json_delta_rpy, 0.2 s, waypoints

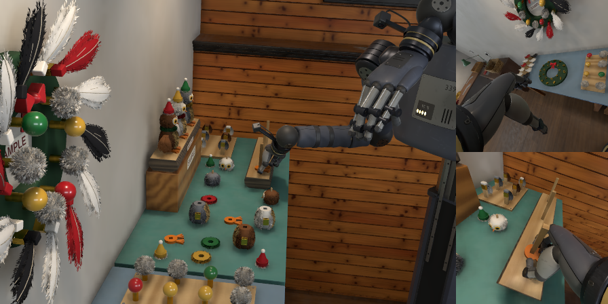R 148 -597 27, 25 -29 -92, -74 -67 1, 19, tips 17 23 106, 17 69 108, 6 43 68, -10 42 60, -21 40 54. L 554 134 482, 0 0 -100, -100 0 0, 96, tips 15 12 123, 21 -106 124, 4 -106 125, -13 -107 122, -28 -104 102. Base. Camera 1332 672 775, -59 -72 -37, -79 62 5

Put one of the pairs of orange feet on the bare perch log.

{"right": {"position": {"x": 0.1, "y": -0.1, "z": 0.7}, "grip": 0.22, "thumb": {"thumb_x": 0.0, "thumb_y": -2.0, "thumb_z": 0.0}, "index": {"index_x": 0.0, "index_y": 1.5, "index_z": -0.1}, "middle": {"middle_x": 0.0, "middle_y": 0.0, "middle_z": -1.0}, "ring": {"ring_x": -0.1, "ring_y": -0.1, "ring_z": 0.0}, "little": {"little_x": 0.4, "little_y": 0.0, "little_z": 0.1}}, "left": {"position": {"x": 0.3, "y": -0.4, "z": -0.1}}}
